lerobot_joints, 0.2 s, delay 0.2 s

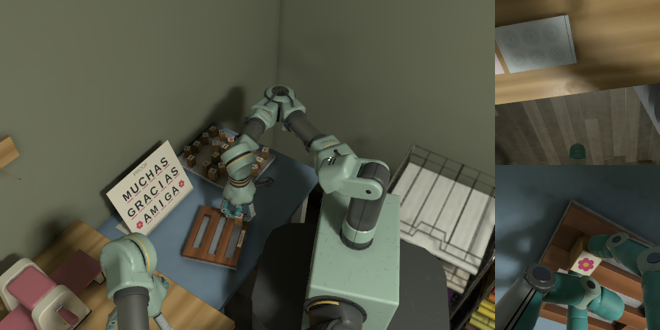R joints 87 55 -84 139 -127 115 138, 335 -226 53, 0 0 -100, 3 100 0, 29, tips 0 27 106, 17 9 147, -18 10 147. L joints 126 46 -100 111 -102 120 -67, 411 226 248, 0 0 -100, 0 -100 0, 142, tips 0 82 147, 71 -41 147, -71 -41 147. Torso joints 255. Base. Camera 119 580 1161, 16 -66 -73, -97 -23 0
{"right_j1.pos": 86.9, "right_j2.pos": 55.0, "right_j3.pos": -83.6, "right_j4.pos": 139.4, "right_j5.pos": -126.6, "right_j6.pos": 114.9, "right_j7.pos": 138.1, "right_grip.pos": 20, "right_thumb_x.pos": 0.0, "right_thumb_y.pos": 27.1, "right_thumb_z.pos": 105.8, "right_index_x.pos": 17.3, "right_index_y.pos": 9.4, "right_index_z.pos": 146.6, "right_middle_x.pos": -17.7, "right_middle_y.pos": 9.8, "right_middle_z.pos": 146.6, "left_j1.pos": 126.1, "left_j2.pos": 46.5, "left_j3.pos": -99.5, "left_j4.pos": 110.8, "left_j5.pos": -102.1, "left_j6.pos": 120.0, "left_j7.pos": -66.8, "left_grip.pos": 100, "left_thumb_x.pos": 0.0, "left_thumb_y.pos": 82.0, "left_thumb_z.pos": 146.6, "left_index_x.pos": 71.1, "left_index_y.pos": -41.0, "left_index_z.pos": 146.5, "left_middle_x.pos": -71.1, "left_middle_y.pos": -41.0, "left_middle_z.pos": 146.5, "t1.pos": 255.2, "forward.pos": 0.0, "left.pos": 0.0, "turn_left.pos": 0.0}

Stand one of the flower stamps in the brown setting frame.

{"right_j1.pos": 86.9, "right_j2.pos": 55.0, "right_j3.pos": -83.7, "right_j4.pos": 139.4, "right_j5.pos": -126.6, "right_j6.pos": 114.9, "right_j7.pos": 138.1, "right_grip.pos": 23, "right_thumb_x.pos": 0.0, "right_thumb_y.pos": 27.0, "right_thumb_z.pos": 105.5, "right_index_x.pos": 22.8, "right_index_y.pos": 12.4, "right_index_z.pos": 146.6, "right_middle_x.pos": -23.2, "right_middle_y.pos": 12.8, "right_middle_z.pos": 146.6, "left_j1.pos": 126.1, "left_j2.pos": 46.5, "left_j3.pos": -99.5, "left_j4.pos": 110.8, "left_j5.pos": -102.1, "left_j6.pos": 120.0, "left_j7.pos": -66.8, "left_grip.pos": 100, "left_thumb_x.pos": 0.0, "left_thumb_y.pos": 82.0, "left_thumb_z.pos": 146.6, "left_index_x.pos": 71.1, "left_index_y.pos": -41.0, "left_index_z.pos": 146.5, "left_middle_x.pos": -71.1, "left_middle_y.pos": -41.0, "left_middle_z.pos": 146.5, "t1.pos": 255.2, "forward.pos": 0.0, "left.pos": 0.1, "turn_left.pos": 0.0}
